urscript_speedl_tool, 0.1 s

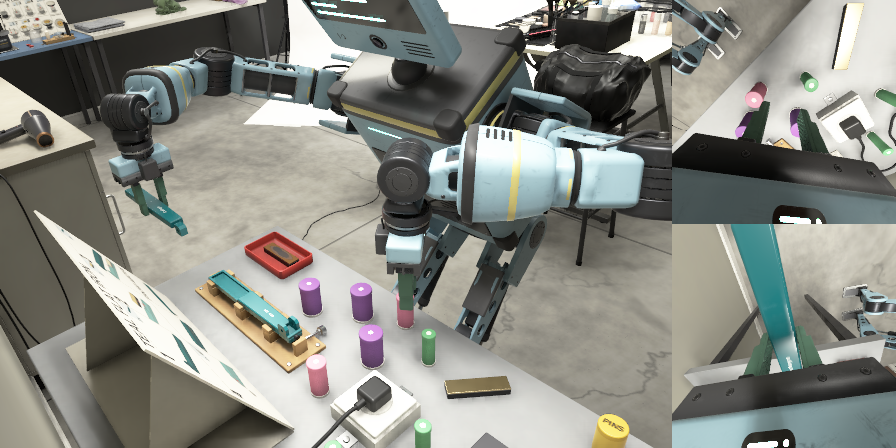R -434 536 1006, 0 100 0, 75 0 67, 33. L 67 533 658, 0 100 0, -21 0 -98, 40. Base. Camera 644, -4 52 85, 100 8 0

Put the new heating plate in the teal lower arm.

speedl(in_tool([0.000, 0.000, 0.000, 0.00, 0.00, 0.00]), a=5) # right
rq_move(253) # right
speedl(in_tool([0.183, 0.151, 0.000, 0.02, 0.04, -0.35]), a=5) # left
rq_move(163) # left
set_base([0.000, 0.000, 0.00])
